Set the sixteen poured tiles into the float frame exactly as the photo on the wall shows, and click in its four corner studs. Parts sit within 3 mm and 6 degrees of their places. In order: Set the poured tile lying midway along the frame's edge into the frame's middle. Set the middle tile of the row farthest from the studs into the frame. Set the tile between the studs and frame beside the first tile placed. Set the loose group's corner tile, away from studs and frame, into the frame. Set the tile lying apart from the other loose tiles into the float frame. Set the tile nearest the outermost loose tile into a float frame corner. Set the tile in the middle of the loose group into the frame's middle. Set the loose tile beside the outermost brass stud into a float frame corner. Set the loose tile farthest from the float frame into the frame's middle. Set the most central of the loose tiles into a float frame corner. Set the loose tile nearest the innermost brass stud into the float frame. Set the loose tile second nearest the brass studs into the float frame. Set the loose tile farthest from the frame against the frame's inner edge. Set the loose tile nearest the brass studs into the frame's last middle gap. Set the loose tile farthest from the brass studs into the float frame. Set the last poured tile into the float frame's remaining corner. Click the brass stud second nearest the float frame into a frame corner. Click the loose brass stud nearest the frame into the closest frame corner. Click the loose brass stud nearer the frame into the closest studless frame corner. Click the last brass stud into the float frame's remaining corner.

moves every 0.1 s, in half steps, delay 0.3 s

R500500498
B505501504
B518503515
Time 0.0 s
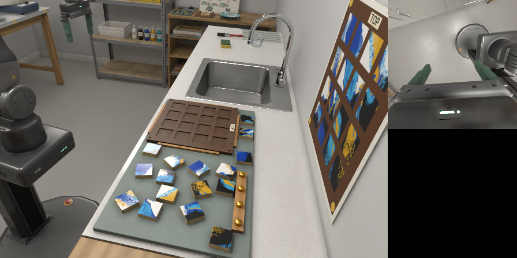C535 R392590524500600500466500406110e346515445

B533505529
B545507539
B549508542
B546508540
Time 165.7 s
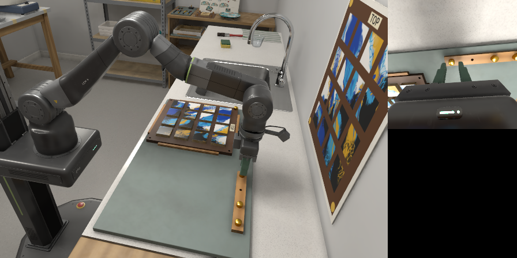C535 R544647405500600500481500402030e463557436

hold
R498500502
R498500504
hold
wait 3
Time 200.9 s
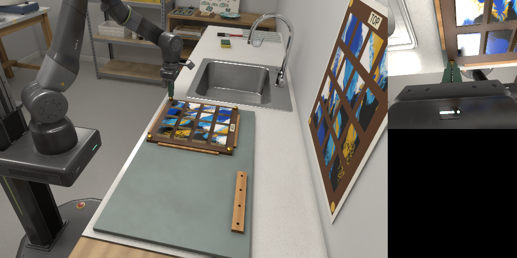C535 R480649520500600500480500402000e419529488

R498512498
R500518498
R500520498
R498524498
R498534498
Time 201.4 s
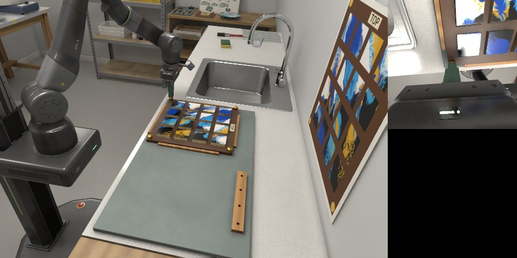C535 R480651520500600500480500402000e420530489

R498538498
hold
hold
R498516498
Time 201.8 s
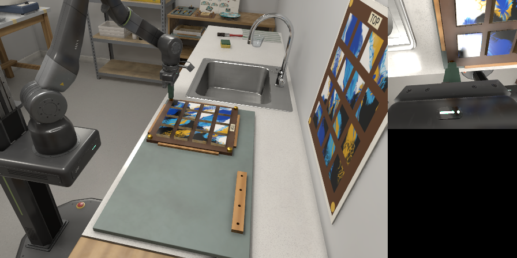C535 R480651520501600500480500402000e421530489

R498498498500500502523
R498494498
hold
hold
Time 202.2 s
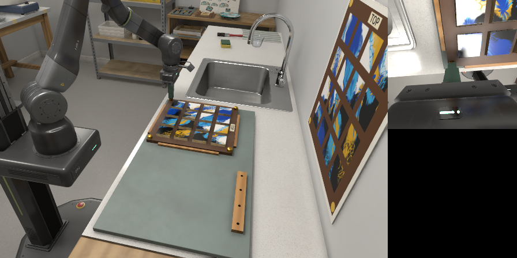C535 R481651520500600500480500402000e420530489

hold
hold
R500500498
R500510498
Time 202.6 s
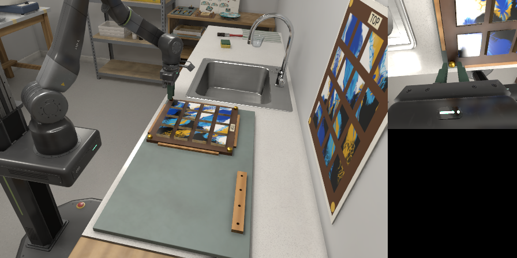C535 R480650520500600500480500402023e420529489

R498518500
R498512500
hold
hold
R498500498500500500497
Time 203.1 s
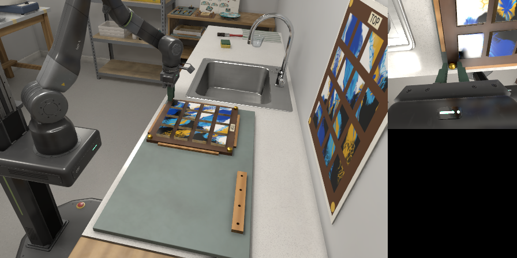C535 R481653521500600500480500402023e421530490

R498500498500500500496
hold
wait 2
R498498498500500500497
hold
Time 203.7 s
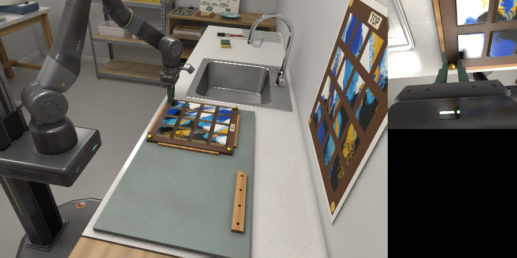C535 R481653521500600500480500402019e421530490

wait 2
R498496498
R498494498
R498490498
hold
R500492498500500500496
R500492498500500500509
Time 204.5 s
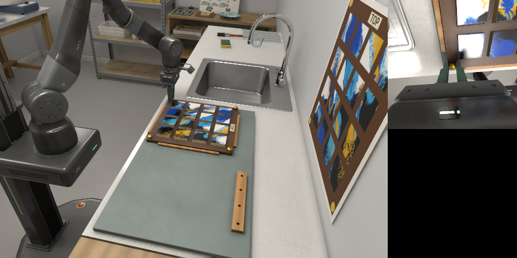C535 R480653520500600500480500402017e421530490

R498494498
hold
hold
hold
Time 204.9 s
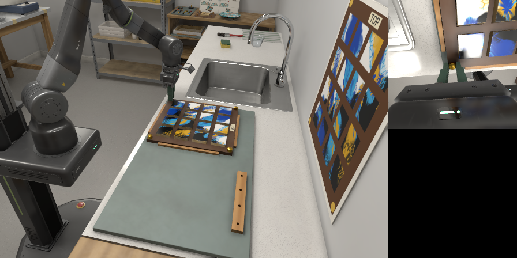C535 R481652521499600500480500402017e421530489

hold
hold
R498494498500500500512
R498492498
R498486498
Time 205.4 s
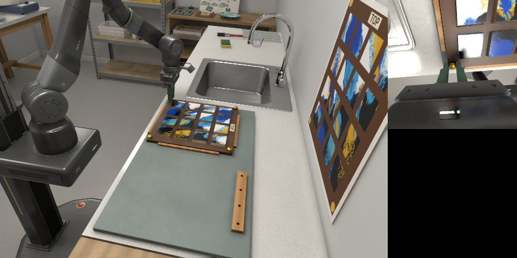C535 R481652520500600500480500402017e421530489

R500466498
R504402488
R508344472500500500540
R515342448500500500540
